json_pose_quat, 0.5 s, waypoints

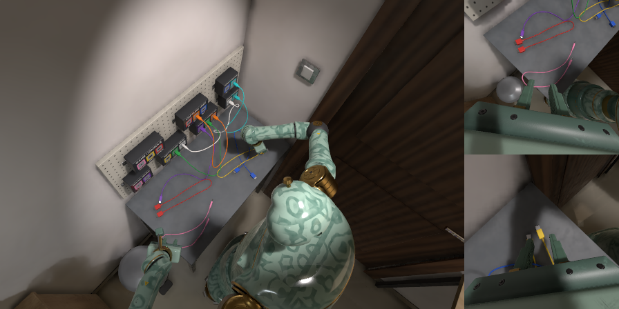R 329 -460 875, -28 -41 -87, -83 56 1, 32. L 371 188 992, 24 -44 -87, -87 -50 1, 30. Base. Camera 170 260 2103, 19 -42 -89, -80 -58 11
{"right": {"position": [0.329, -0.460, 0.875], "rotation": [0.228, 0.454, -0.853, 0.118], "gripper": 0.032}, "left": {"position": [0.371, 0.188, 0.992], "rotation": [0.134, 0.837, -0.483, 0.221], "gripper": 0.030}, "base": [0.000, 0.000, 0.000]}

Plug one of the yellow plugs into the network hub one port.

{"right": {"position": [0.323, -0.472, 0.845], "rotation": [0.226, 0.454, -0.854, 0.119], "gripper": 0.029}, "left": {"rotation": [0.135, 0.836, -0.483, 0.221]}}
